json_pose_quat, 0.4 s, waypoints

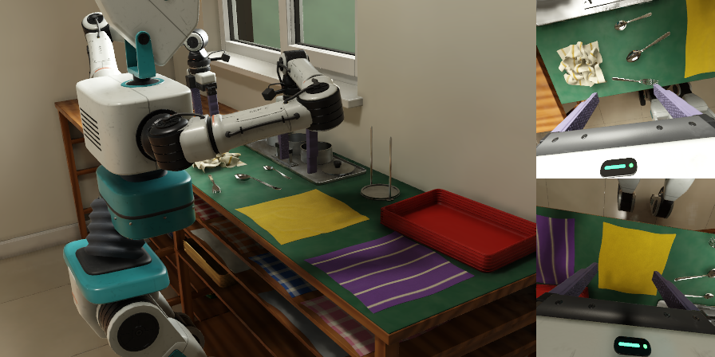R 431 -92 172, 0 0 -100, 0 100 0, 128. L 355 326 197, 5 1 -100, -3 -100 -1, 128. Base. Camera -341 -1401 702, 43 83 -35, 88 -48 -5
{"right": {"position": [0.431, -0.092, 0.172], "rotation": [0.000, 0.000, -1.000, -0.001], "gripper": 0.128}, "left": {"position": [0.355, 0.326, 0.197], "rotation": [0.003, -1.000, 0.016, -0.025], "gripper": 0.128}, "base": [0.000, 0.000, 0.000]}

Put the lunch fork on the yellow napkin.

{"right": {"position": [0.431, -0.091, 0.172], "rotation": [0.000, 0.000, -1.000, 0.000]}, "left": {"position": [0.337, 0.374, 0.181], "rotation": [-0.013, -0.997, 0.072, -0.039]}}
